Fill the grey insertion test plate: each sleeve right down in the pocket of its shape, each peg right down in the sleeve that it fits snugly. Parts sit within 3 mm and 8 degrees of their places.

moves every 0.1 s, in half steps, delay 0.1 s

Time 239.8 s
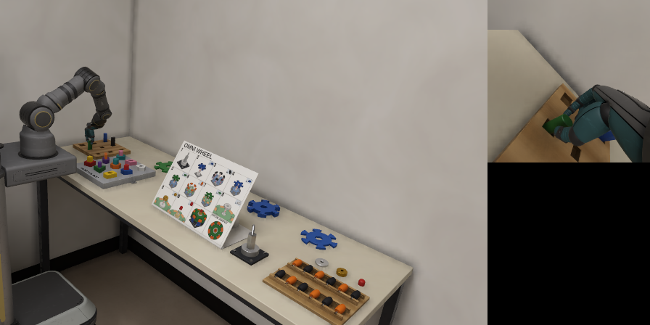C520 R318687781500600500424500565011t513523604i513556605m505536562e340590705

Ri500501500
hold
R500498500
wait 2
Rt500505500i500494500
hold
Rt500505500i500494500
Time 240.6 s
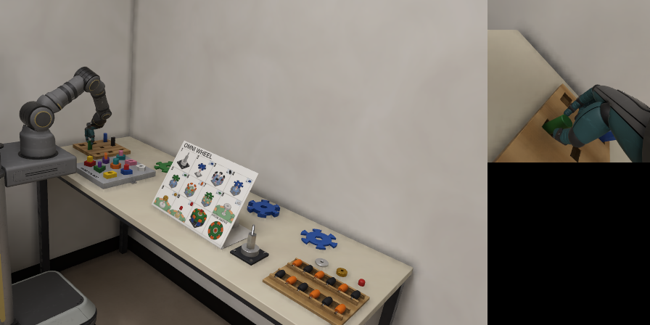C520 R318687781500600500424500565014t513521604i513558606m505537562e340590705

Rt500504500i500493500
Rt500504500i501494500
Rt500504500
Rt500503499i501495498
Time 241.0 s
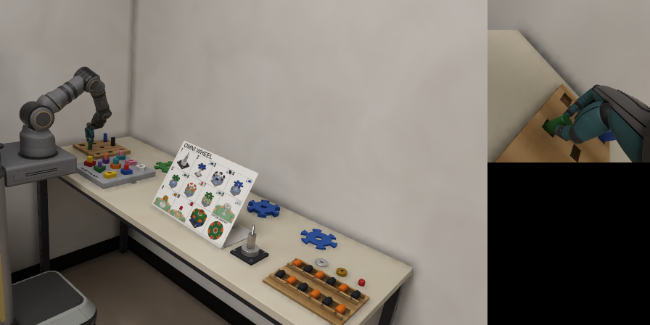C520 R318687781500600500424500565005t513526605i513550606m505537562e340590705

Rt501509497i502489496m500500498
Rt502515494i503484493m500500497
Rt502517494i503484493
R502488498i502484493m500500497e492490498
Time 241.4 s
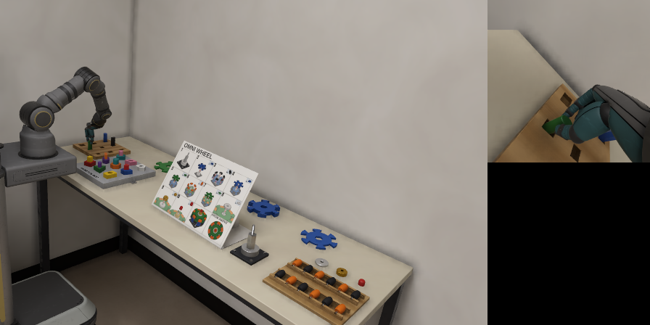C520 R318687781500600500424500565003t513527604i515548605m505537560e340590705

R508466494500502502500
R527446483500506500500m500500497
R553432468500514500500t504516494
R584430449500524500500
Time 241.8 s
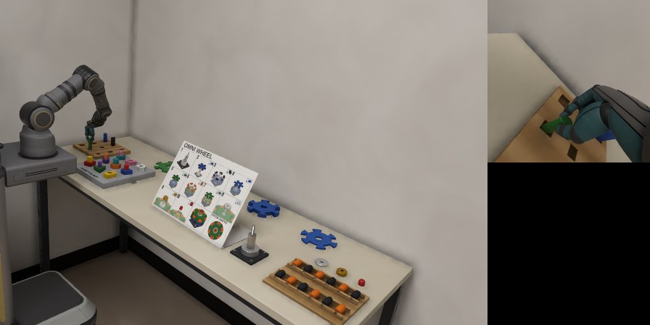C520 R318683780500600500425500566002t511528604i517548605m505537558e339587704

R609436432500534500500t505516494m500500498
R625446421500542500500
R636454413498550500500t506515495i499484493m501500498
R640462412498554502500
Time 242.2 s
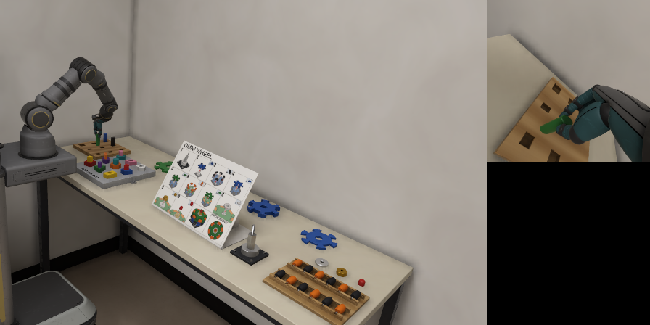C520 R336671769500600500439500580002t512528604i517548605m505537555e341576688

R642466412498556502500t506516495i501484494m500501498
R642476412500556500500
R642488412500556500500
R638504413498550500500t500516494
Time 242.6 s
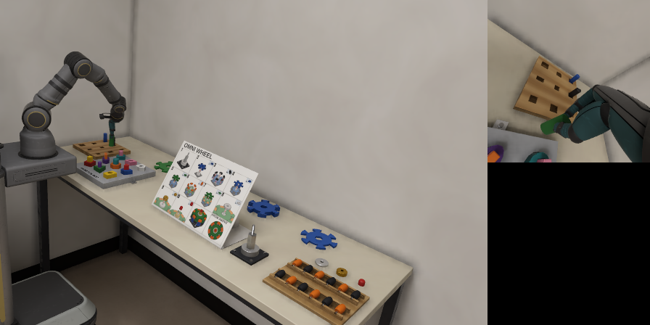C520 R356666756500600500463500593003t517528604i514548606m505538553e340571678

R627520421498542500500
R605534436498532500500e529516483
R574544453500522500500e532522491
R545540472e528520497
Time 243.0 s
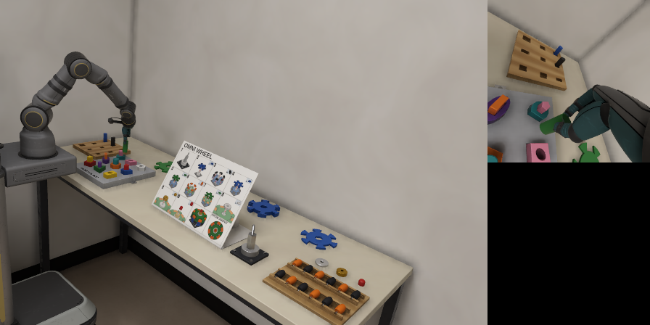C520 R376668743499600500488500599003t516528604i515549606m505538553e343572672

R521528487
hold
hold
hold
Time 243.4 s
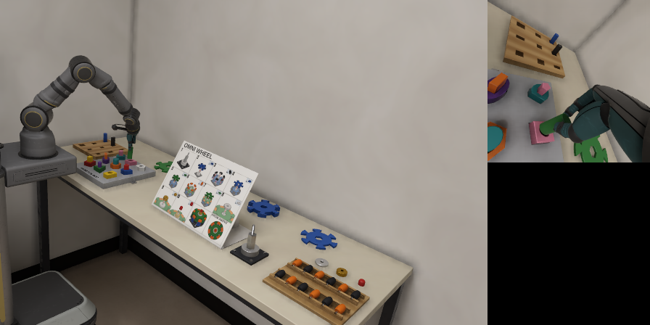C520 R382674739499600500493500600003t516528604i515549606m505538553e347574672

Rt499515495i502483493
hold
hold
R502500500500498498500
